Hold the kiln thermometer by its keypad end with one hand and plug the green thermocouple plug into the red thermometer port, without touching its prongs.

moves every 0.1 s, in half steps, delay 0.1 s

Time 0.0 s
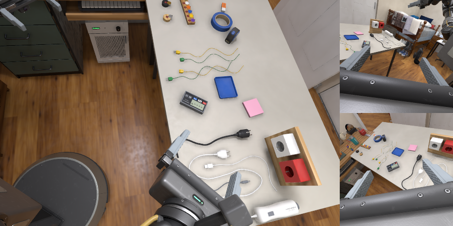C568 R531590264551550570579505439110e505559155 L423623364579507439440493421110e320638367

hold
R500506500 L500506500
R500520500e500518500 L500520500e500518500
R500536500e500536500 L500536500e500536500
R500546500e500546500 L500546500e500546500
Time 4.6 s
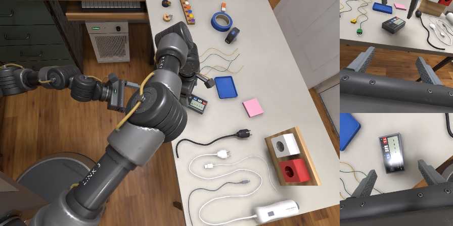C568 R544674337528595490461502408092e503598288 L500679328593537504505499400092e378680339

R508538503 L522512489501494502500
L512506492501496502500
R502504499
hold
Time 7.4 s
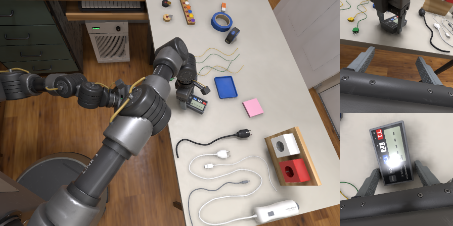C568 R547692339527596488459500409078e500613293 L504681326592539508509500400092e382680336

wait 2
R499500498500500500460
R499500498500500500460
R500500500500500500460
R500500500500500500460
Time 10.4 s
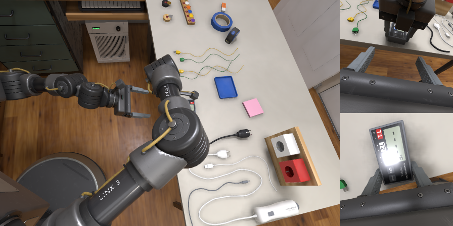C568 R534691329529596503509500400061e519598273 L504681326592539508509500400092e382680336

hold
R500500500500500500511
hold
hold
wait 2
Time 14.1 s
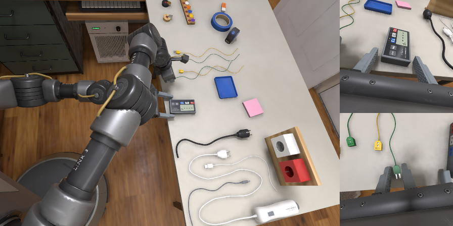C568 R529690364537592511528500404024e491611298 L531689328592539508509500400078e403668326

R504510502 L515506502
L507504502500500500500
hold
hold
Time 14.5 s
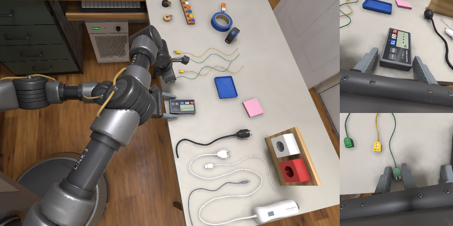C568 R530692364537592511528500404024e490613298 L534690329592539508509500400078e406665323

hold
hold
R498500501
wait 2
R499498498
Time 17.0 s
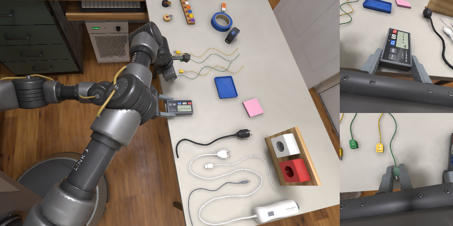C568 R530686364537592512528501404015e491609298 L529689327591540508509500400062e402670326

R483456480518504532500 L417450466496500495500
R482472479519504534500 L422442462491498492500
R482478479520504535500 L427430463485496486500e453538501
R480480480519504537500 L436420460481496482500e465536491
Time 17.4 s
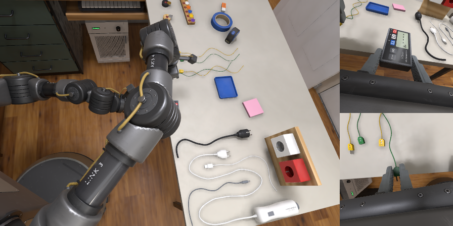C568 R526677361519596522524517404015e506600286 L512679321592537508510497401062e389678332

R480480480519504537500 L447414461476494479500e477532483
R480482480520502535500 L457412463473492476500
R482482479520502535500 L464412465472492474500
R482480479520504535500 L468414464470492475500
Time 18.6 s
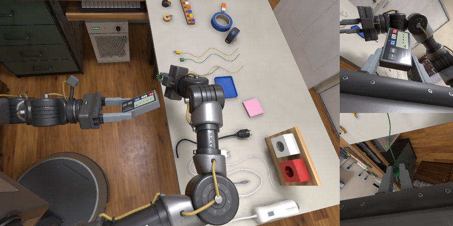C568 R514664348457568560486561422015e539615243 L490633302599500512510444417062e387691315

R484476479519502534500
R484476479519502534500
R484474479520504535500
R486474478520504535500
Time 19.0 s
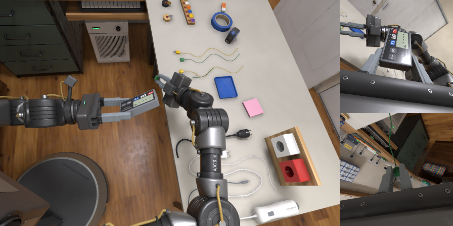C568 R511659344445546569468565431015e542625231 L490632302599499513510443418062e388691314

R487474476520504535500
R487476476520504535500e500540457
R486476478520502535500
R487474476520502535500
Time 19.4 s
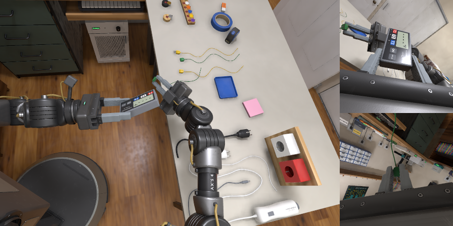C568 R508653339439521576450564442015e542634220 L490632301599499513510443418062e388691314

R489474475519504534500
R489474475519504534500
R487476476520504535500
R489476478522504534500
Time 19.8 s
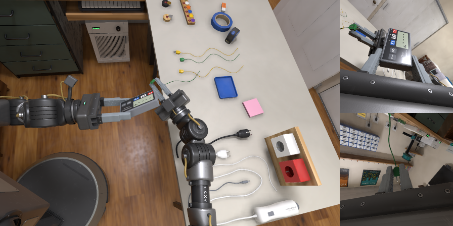C568 R506647333439495579433557452015e541643213 L490632301599499513510443418062e388691314

R490476477521504533500
R492478478518502530500
R492480478515502527500
R494480478514502525500
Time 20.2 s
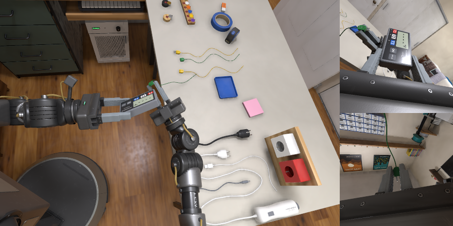C568 R504642328445470578420546461015e538652209 L490632301599499513510443418062e388691314

R496480480511502522500
R497482479510502518500
R499480474508502512500
R499482474
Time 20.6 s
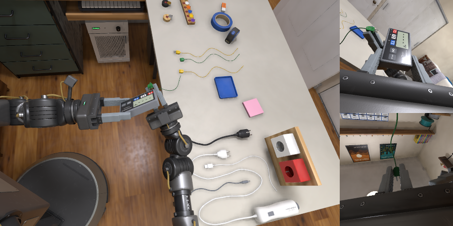C568 R503638324452455575413536466015e535658206 L490632302599499513510443418062e388691314

R500486482501500502500
hold
hold
hold
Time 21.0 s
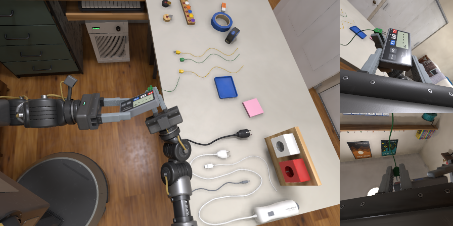C568 R503636320454453575412534467015e535657203 L490632301599499513510443418062e388691314

hold
hold
hold
hold
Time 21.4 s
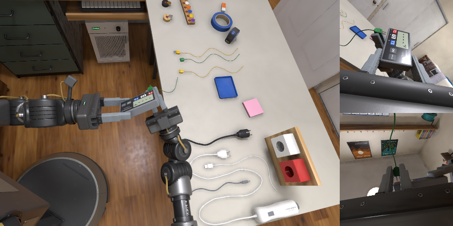C568 R503636320453453575412534467015e535657203 L490632301599499513510443418062e388691314

hold
R499498498501500502500
R499498498501500504500
R500498497
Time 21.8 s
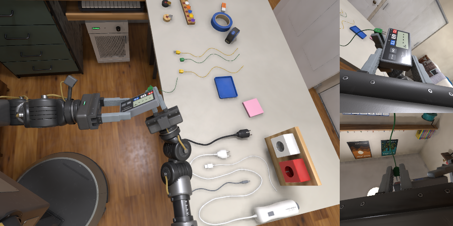C568 R503636320454452575412534467015e535657203 L490632302599499513510443418062e388691314

R500498497
R499498496
R499496496
R499496496
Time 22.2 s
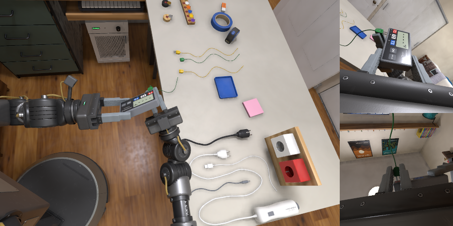C568 R503635319454451575411533467015e535657203 L490632302599499513510443418062e388691314

R499496496
hold
R500498497
hold
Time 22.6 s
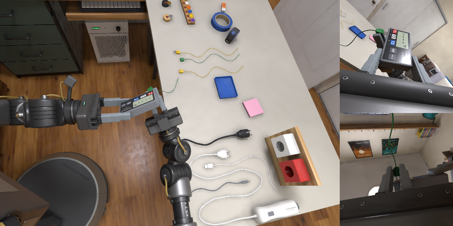C568 R504635319455452575411533467015e535657202 L490632301599499512509444418062e387691314

hold
R500498497 L500500503
R500496494 L500502506498498501500
R501494492 L498504507498496501500
R499492490503498500500 L498504510497494503500
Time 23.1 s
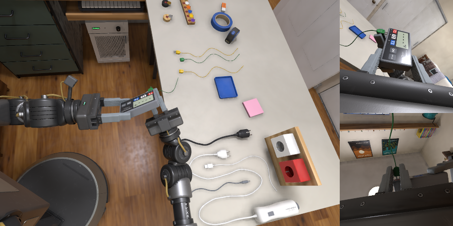C568 R504634318455452575411533467015e535656201 L490632301599499512509444418062e387691314

R499490490
R499490490 L499504511497494503500
R501490489 L499506514
R501490489 L500506516497492505500
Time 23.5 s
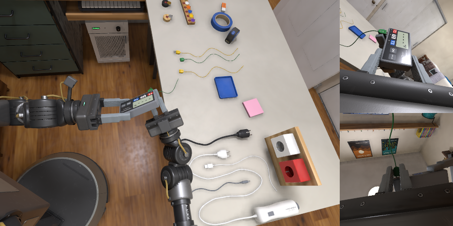C568 R504634317454452575412533467015e536656200 L490632301599498512509443418062e387691314

L499506517
hold
R500492494
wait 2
R500494497 L499502511497494503500
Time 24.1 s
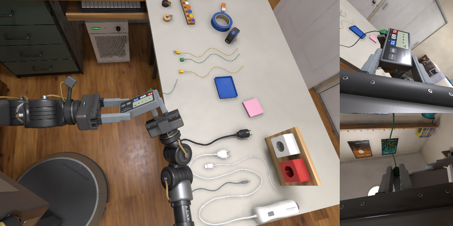C568 R504634316454452575412533467015e536655200 L490633301599499512509443418062e387691314

R500498503501500502500 L501500507498498501500
R500500503 L501498504500500500500
R500500503500500500500 L500496500
R498500501 L500496497
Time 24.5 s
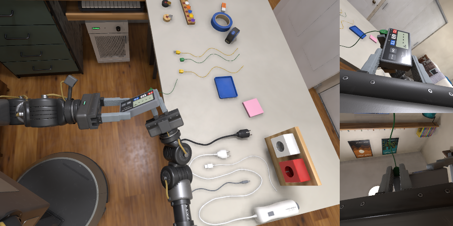C568 R504634317455451575411532467015e536656200 L490633302599499512510443418062e387691315

hold
hold
hold
R498500501500500500512
hold
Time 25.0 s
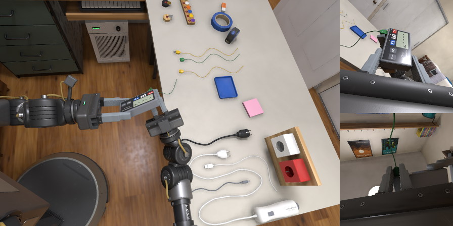C568 R504633317454451575411533467015e536656200 L490632302599499513510443418062e388691314

hold
L500500500502502499500
hold
hold
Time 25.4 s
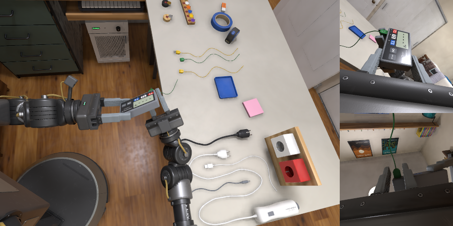C568 R504634317454451575411532467027e536656200 L490632301599499512509444418062e387691315

hold
R508514488500500497500e502492493
R517526477500500494500
R525526465498502486500
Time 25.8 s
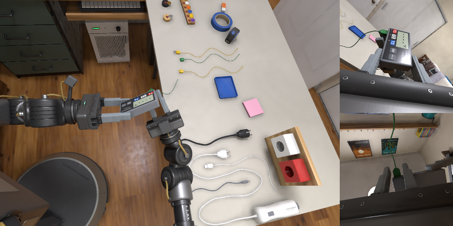C568 R505636316454452575412534467027e536655200 L490632301599499512509444418062e387691315

R524520458496502477500
R523514453495504467500
R521510455495504464500 L500500503
R521506455495504464500 L515514514505502503500
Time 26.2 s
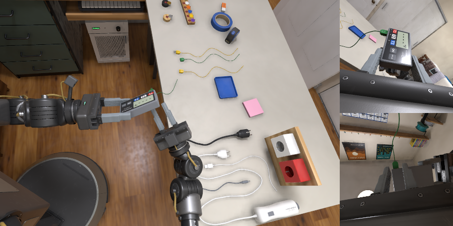C568 R510640307448464577419549468027e537647191 L490632301599499512509444418062e387691315

R520506456494502466500 L529528527509502508500
R520504462495502467500 L544542541513504512500
R516504467496502471500 L552550547517506514500e502476536
R513504473496502477500 L560556554520506517500e508472536
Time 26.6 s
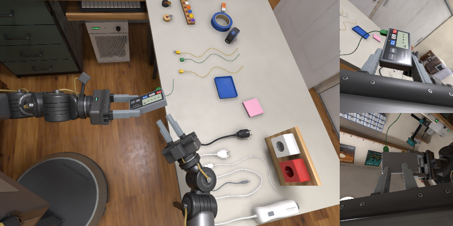C568 R514641298443480579432566468027e537635181 L497639307599504510511451413062e387688320

R511502477497502481500 L562560555521506518500e513466533
R507500486 L563560557521506518500
R502500496499500496500 L561560558521506518500
L561560558521506518500
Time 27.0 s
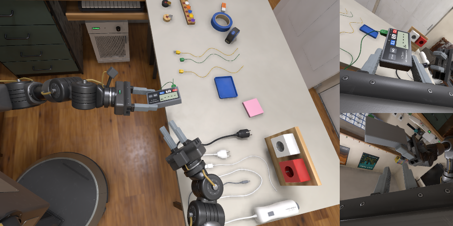C568 R516641294442487580439572467027e536628176 L511652319599516507512466407062e390681327

L561560558520506517500
L562562555522506516500
L562560552523506517500
L559562549521506518500
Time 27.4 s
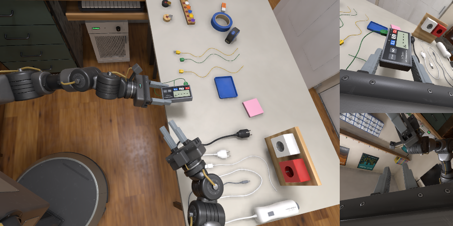C568 R516641294442488580439572467027e536628176 L524665331596527505510482402062e396671332

L555562542520504517500
L545564527517504514500
L533560511515502511500
L515552487511502506500
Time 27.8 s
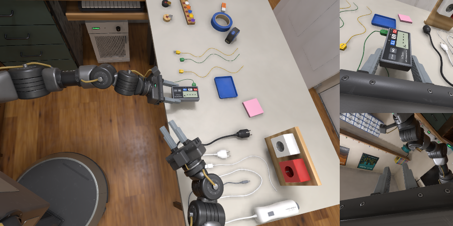C568 R516641294442488580439572467027e536628176 L535679338593537506508496400062e406658329

L499542469
L494536468
L494532481
L498522491
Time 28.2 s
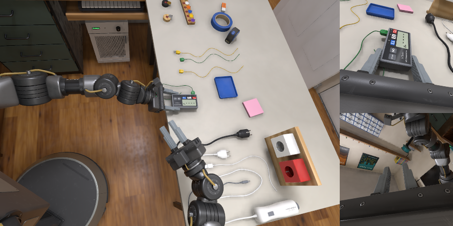C568 R516641294442488580439572467027e536628176 L535687333592539507507500400062e408660325

L500512497
L500502500
hold
hold
L500502500498500501518
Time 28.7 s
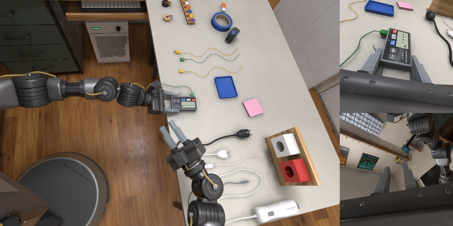C568 R516641294442488580439572467027e536628176 L535690332592539507507500400062e408662324

hold
hold
hold
hold
